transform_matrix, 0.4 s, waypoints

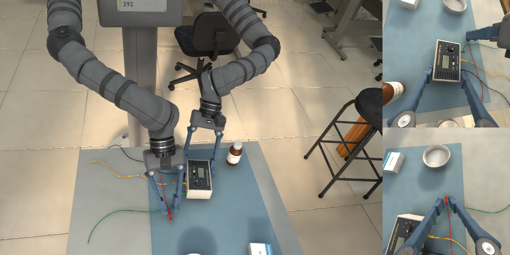R 789 -5 37, 57 5 -82, 9 -100 0, 13. L 666 104 36, 53 -24 -81, -25 -96 11, 71. Camera 1155 -110 743, -65 23 -72, 22 97 11
right matrix: 0.818 0.093 0.567 0.789 0.075 -0.996 0.055 -0.005 0.570 -0.002 -0.822 0.037; gripper: 0.013
left matrix: 0.806 -0.255 0.534 0.666 -0.146 -0.960 -0.238 0.104 0.574 0.114 -0.811 0.036; gripper: 0.071

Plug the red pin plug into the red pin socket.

right matrix: 0.738 0.185 0.649 0.787 0.139 -0.983 0.122 -0.004 0.660 0.000 -0.751 0.035
left matrix: 0.805 -0.253 0.536 0.666 -0.144 -0.961 -0.237 0.104 0.575 0.114 -0.810 0.036; gripper: 0.061
